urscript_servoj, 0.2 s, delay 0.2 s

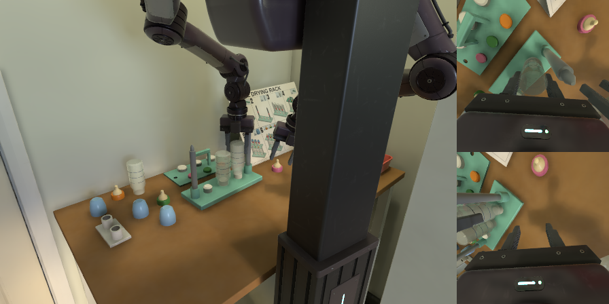R joints -38 14 1 111 -32 -52 74, 283 -208 116, 24 17 -96, -55 -79 -28, 53. L joints 63 -13 -112 53 -62 -12 118, 397 -103 131, 0 0 -100, -65 -76 0, 51. Torso joints 945. Base. Camera -421 394 556, 79 -45 -41, -50 -87 -1
servoj([-0.6644, 0.2434, 0.0243, 1.9460, -0.5533, -0.9085, 1.2891]) # right
rq_move(131) # right
servoj([1.1029, -0.2257, -1.9598, 0.9263, -1.0832, -0.2037, 2.0510]) # left
rq_move(137) # left
set_torso([0.945])
set_base([0.000, 0.000, 0.0000])

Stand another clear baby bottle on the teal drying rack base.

servoj([-0.6634, 0.2432, 0.0242, 1.9453, -0.5539, -0.9091, 1.2893]) # right
servoj([1.0787, -0.2415, -1.9737, 0.8797, -1.0610, -0.2018, 2.0270]) # left
rq_move(160) # left
set_base([0.000, 0.000, -0.0002])
